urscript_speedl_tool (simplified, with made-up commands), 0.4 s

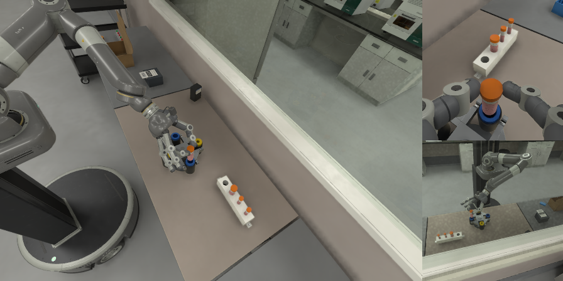R -21 593 412, 74 54 -40, -47 0 -88, 23, tips 0 -26 175, 30 95 176, 0 20 177, -30 94 176. Camera 788, 9 79 60, 99 -11 0

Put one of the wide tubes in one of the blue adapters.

speedl(in_tool([-0.015, 0.001, 0.014, 0.00, -0.02, -0.01]), a=5)
rq_move(242)
set_thumb([0.000, 0.000, 0.000])
set_index([0.000, 0.000, 0.000])
set_middle([0.000, 0.000, 0.000])
set_ring([0.000, 0.000, 0.000])
